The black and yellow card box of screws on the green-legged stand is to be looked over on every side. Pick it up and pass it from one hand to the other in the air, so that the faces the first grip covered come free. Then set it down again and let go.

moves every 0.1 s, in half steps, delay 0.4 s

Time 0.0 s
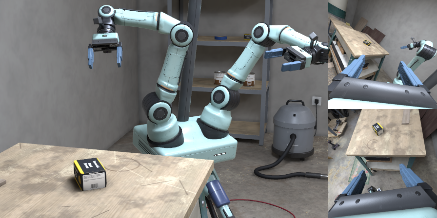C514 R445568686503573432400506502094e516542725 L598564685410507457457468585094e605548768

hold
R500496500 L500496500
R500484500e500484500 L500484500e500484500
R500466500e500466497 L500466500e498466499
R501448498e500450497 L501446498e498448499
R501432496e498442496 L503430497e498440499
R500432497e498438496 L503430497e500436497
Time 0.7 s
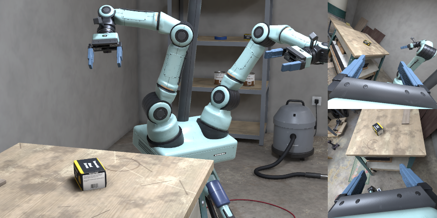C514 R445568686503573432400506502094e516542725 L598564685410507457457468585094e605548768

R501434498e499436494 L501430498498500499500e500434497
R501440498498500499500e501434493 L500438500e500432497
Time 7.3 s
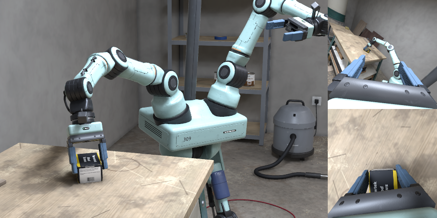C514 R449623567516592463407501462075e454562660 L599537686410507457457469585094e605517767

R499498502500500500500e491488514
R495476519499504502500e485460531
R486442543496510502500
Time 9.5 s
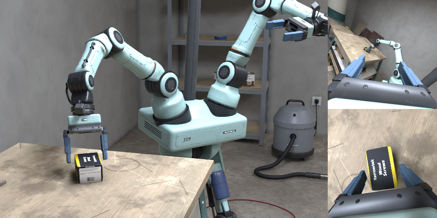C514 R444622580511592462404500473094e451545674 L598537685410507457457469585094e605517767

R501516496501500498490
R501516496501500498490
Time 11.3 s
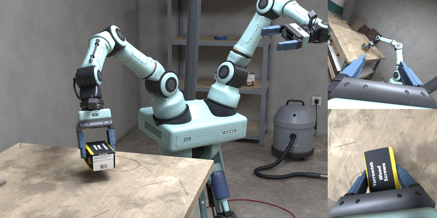C514 R454616581515592464409499459076e452544674 L591544675408508461462457582094e608519761

R565466525499444502500 L429564413538510513500
R567468526499444502500 L426564413538510513500
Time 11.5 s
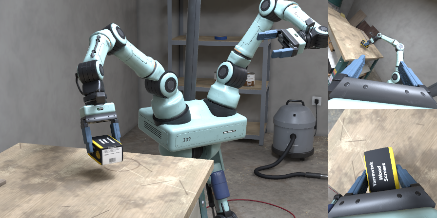C514 R457613582519592466414499450076e453542675 L587548670407508463464451579094e610521756

R567468526499446502500e503498500 L426564416540508515500
R568470527499446502500e503498497 L426564416540508515500
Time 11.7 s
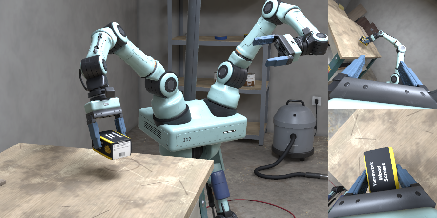C514 R463609585523593470424498435076e453541676 L581554661406508467469439573094e612523749

R565472528500446503500 L426564416538508513479
R565476528500446503500 L426562416538508513500
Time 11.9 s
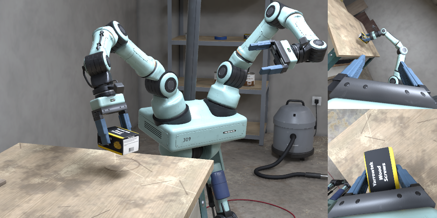C514 R468607587527593474435497424076e454540676 L575559654405507471474431567094e613526741

R568476527500446503500 L426562416538508513500
R568478527499446502500 L425564418538508513500
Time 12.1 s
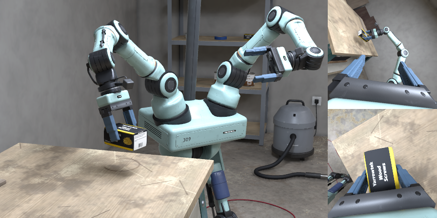C514 R473604589530593478447497415076e455540676 L570564648404506474479423560094e613531733

R567476529499446502500 L424564419538510513500
R567478529499446502500 L423564421538510513500
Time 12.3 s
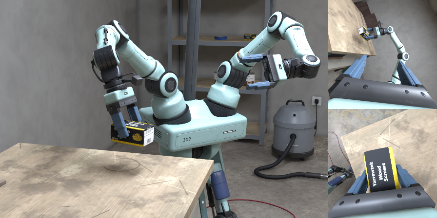C514 R478603591532593482460496409076e455540676 L564569641403505477483417553073e613535725

R565480528500446503500 L420564421538510513500
R568480527500446503500 L420562424538508513500
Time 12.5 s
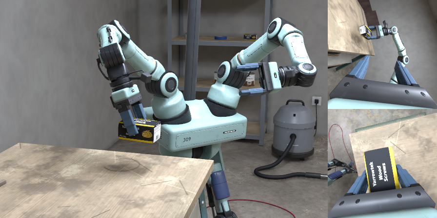C514 R483601593533593487473496404076e456540675 L559573634402504480488411544073e611541717

R567482529500446503500e515512476 L419562431535508514500
R567482529500446503500 L426556442531506513500
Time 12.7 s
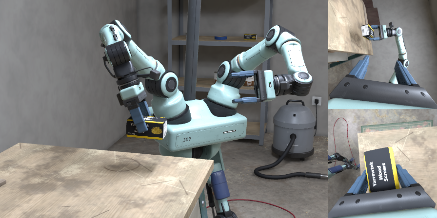C514 R488600595534593492487496401076e457539674 L553578628401502483492407535073e608547709

R567482529500448500500 L434548454524504509500
R561484524500458500500 L447536470516502506500
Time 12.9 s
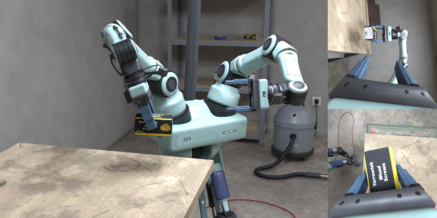C514 R492599597535594495498496400076e458540673 L548582623401500485496404528073e604555702

R550486521500470500500 L461524481
R533490514500482500500 L476516491
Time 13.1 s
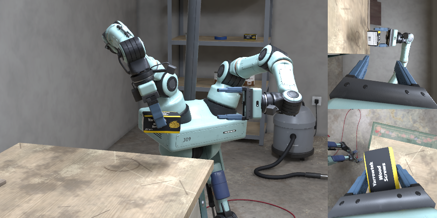C514 R499597600534594502517496401076e460540672 L541588616401497488501401516073e599564695

R518494510 L488508495502500501500
hold
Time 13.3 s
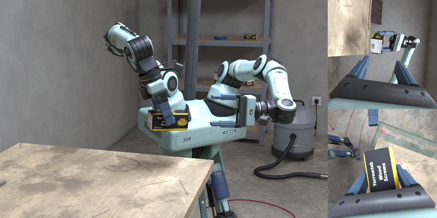C514 R504596602533594507530496405076e461541670 L536592612401495489504401509073e594572691

hold
hold
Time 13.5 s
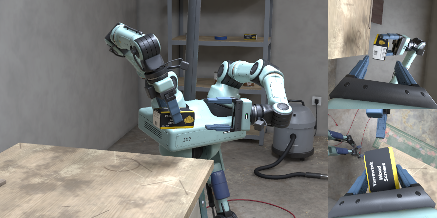C514 R508595603532594509538496408076e462542669 L533594611401495489504400507073e591576689

R500496500
L499500502
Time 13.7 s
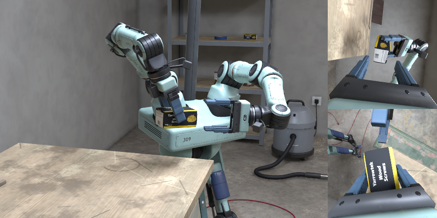C514 R509595604532594510540496408076e463541668 L532594610401495489505400507073e590578689

L492502501
L483504499
L466504498
L451504496
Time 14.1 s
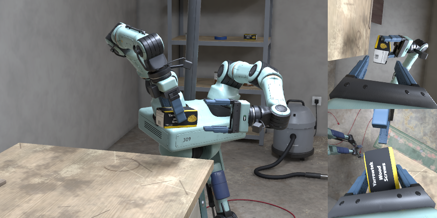C514 R509595604532594510540496409076e463541668 L532594610401494490505400507073e590578689

L444502496500498500500
L446502497
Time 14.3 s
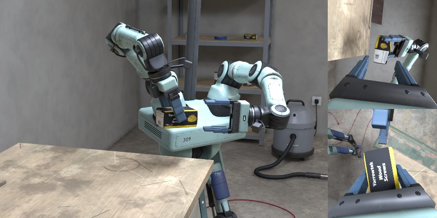C514 R509595604532594510540496409076e463541668 L531594610401494490505400507073e590578689

L451500496
L458498497500500500460
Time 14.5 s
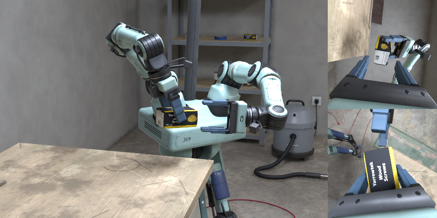C514 R509595604532594510540496409076e463541668 L529595610401494490505400507073e589578689

L470498499500500500460
L480498499500500500460
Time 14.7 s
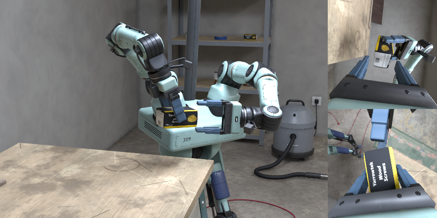C514 R509595604532594510540496409076e463541668 L525595610401494489505400507073e587578688

L487500500501500498490
L490500500501500498490
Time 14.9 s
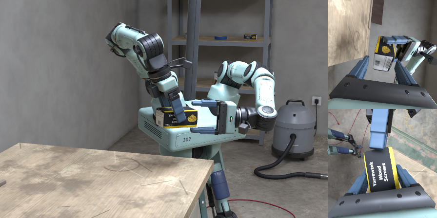C514 R509595604532594510540496409076e463541668 L521595609401494489505400507073e585578688

L492500501501500498490
hold
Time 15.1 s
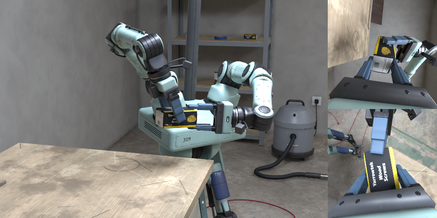C514 R509595604532594510540496409076e463541668 L519595609401494489505400507051e583578687

hold
hold
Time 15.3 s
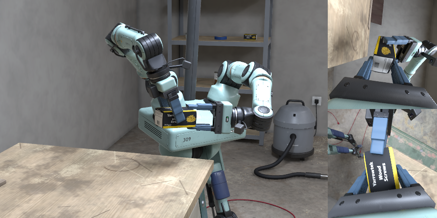C514 R508595604532594510540496409076e463541668 L518595609401494489505400507051e583579687

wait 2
R509498502500500500518
R507494501
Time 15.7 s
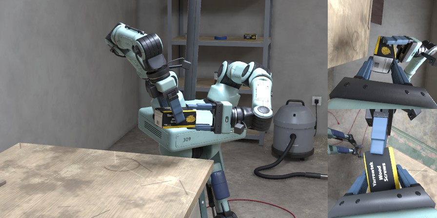C514 R508595604531594510540496409076e463542668 L518595609401494489505400507051e583578687

R496486499
R488472498 L502494501
R480446496 L500508503
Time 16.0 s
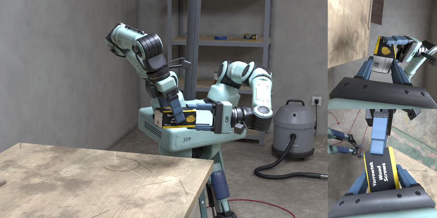C514 R508595604532594510540496409078e463542668 L518595609401494489505400507051e583578687

R469424493 L498520509
R449406492 L495538522499496504500
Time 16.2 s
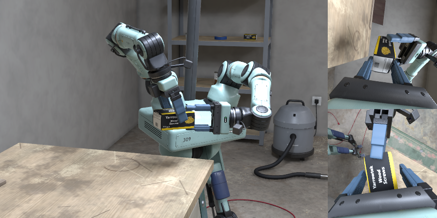C514 R509594604532594510540496409094e463541668 L517596609401496489503400505051e583578687

R430400491 L492546532499490504500
R403414495 L491542534500476503500
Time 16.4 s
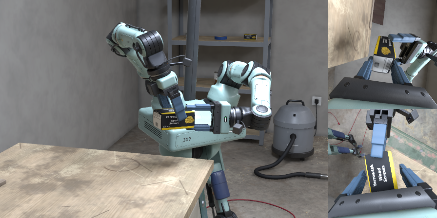C514 R508592604532594510540496409094e464541668 L517596609401496489503400506051e583578687

R386436500 L489536532502464501500
R381462503 L490530528503454500500
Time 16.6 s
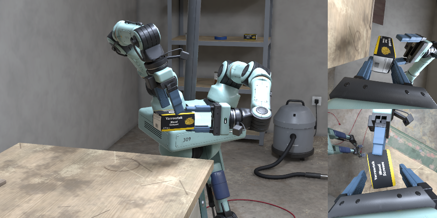C514 R507588603532594510540496409094e465540668 L517597609401496489503400506051e583578687

R390478505 L490530528504450498500
R411490505 L493530528504450498500
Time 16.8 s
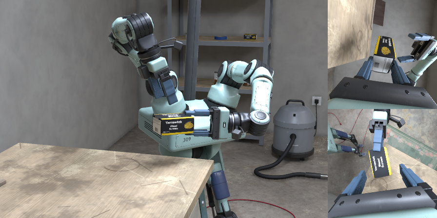C514 R500578602532594510540496409094e466540668 L516601612401495485504400506051e585577688

R435496504 L494530529506450499500e542478521
R462498502 L496530527506450499500e527486514
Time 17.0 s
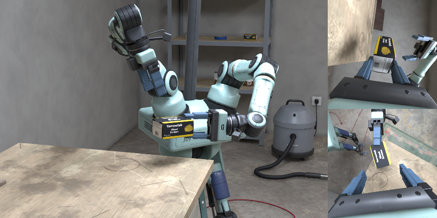C514 R494574602532594510540496408094e466540667 L516603613403495478504400506051e590572690

R480500502 L494532526504448498500e506488508
L497534523504448498500e487490500
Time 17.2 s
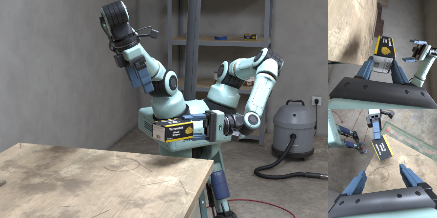C514 R483572602532594510540496409094e465542667 L515606615408496461502400505051e594567693

L495538522504450498500
L495548522503460497500
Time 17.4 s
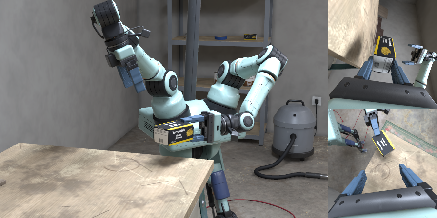C514 R478571602532594510540496408094e464543666 L514609617414497449502400503051e598565695

L495556519503474497500
L494558513500486497500
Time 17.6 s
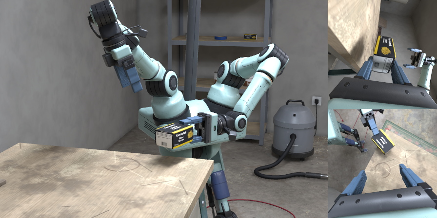C514 R477571602532594510540496409094e464543666 L514610619420498440501400502051e600563696

L493550505
L494538498
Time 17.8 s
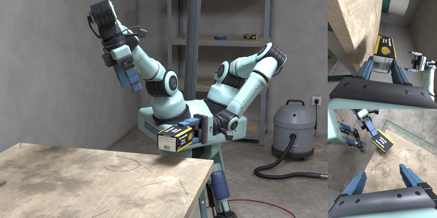C514 R476571602532594510540496409094e464544666 L513613621429499430501400501051e598563696

L495524493
L497514495
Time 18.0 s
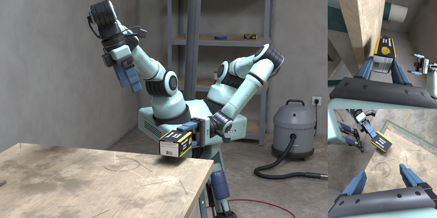C514 R476571602531594510540496409094e464544666 L513617622436501423500400499051e595563694

hold
hold
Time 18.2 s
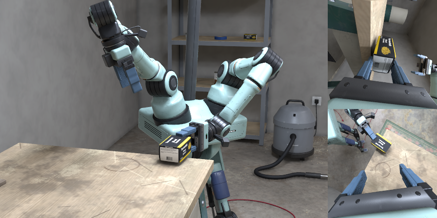C514 R476571602531594510540496409094e464544666 L512623623438502422499400499051e594566693

hold
L500502500500500500500
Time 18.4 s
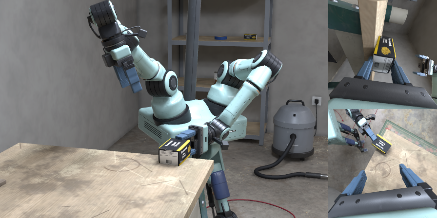C514 R476571602531594510540496409094e464544666 L512625622438501422499400500051e593569692

hold
L500502500500500500529
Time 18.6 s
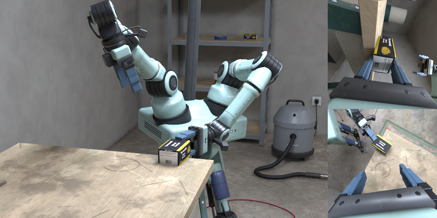C514 R476571602531594510540496409094e464544666 L512625622438500422500400500051e593570692

L502502501
hold
L503500505
L504498508
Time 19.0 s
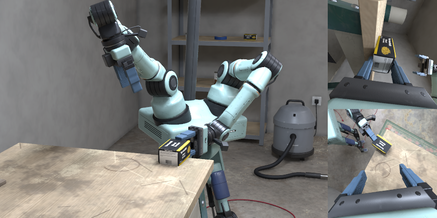C514 R476571602531594510540496409094e464544666 L512625622438500422500400500051e593570691

L506498518
L508498528
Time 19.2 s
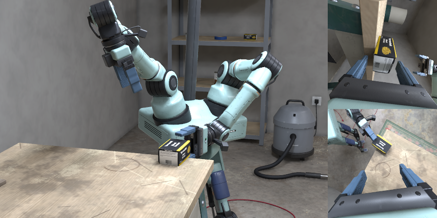C514 R476571602531594510540496409094e464544666 L512625622438500422500400500080e593570691

L509496536
L507492539
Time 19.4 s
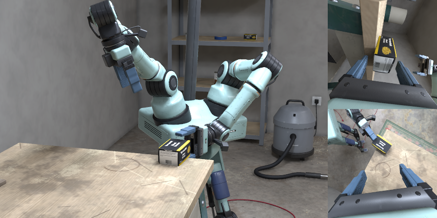C514 R476571602531594510540496409094e464544666 L512625622438500422500400500080e593570692

L503478534
L498466527
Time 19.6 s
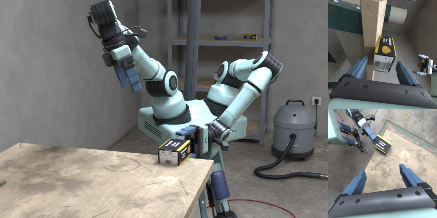C514 R476571602531594510540496409094e464544666 L512625623438500422500400500080e594570692

L494456516
L491452505
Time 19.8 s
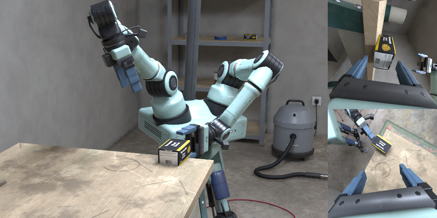C514 R476571602531594510540496409094e464544666 L513625626438500422499400500080e595569692

L488460490
L486470476
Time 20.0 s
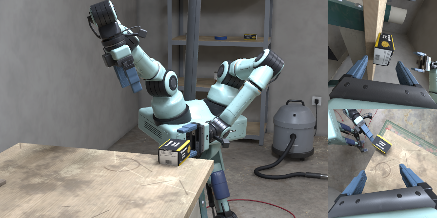C514 R476571602531594510540496409094e464544666 L513624629438500422500400500080e595567693

L484482466
L481490456
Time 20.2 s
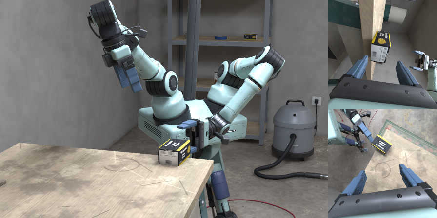C514 R476571602531594510540496409094e464544666 L513621630438500422500400500080e596565694

L479496449
L476498441
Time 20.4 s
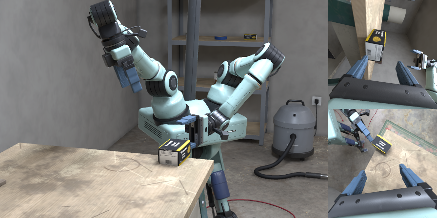C514 R476571602531594510540496409094e464544666 L512617630438500422500400500080e596562695

L476500441
L478500445
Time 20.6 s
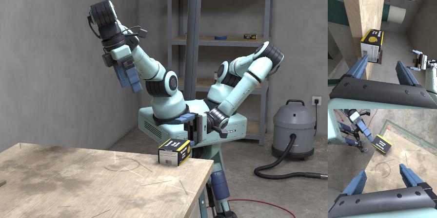C514 R476571602531594510540496409094e464544666 L511615628438500422500400500080e595561695

L481500456
L487500469
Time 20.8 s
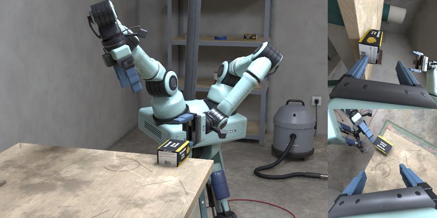C514 R476571602531594510540496409094e464544666 L510615625438500422499400500080e593562694

L492502481
L496502489
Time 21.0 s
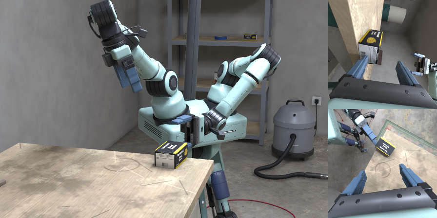C514 R476571602531594510540496409094e464544666 L508615621438500422499400500080e592563693

hold
hold
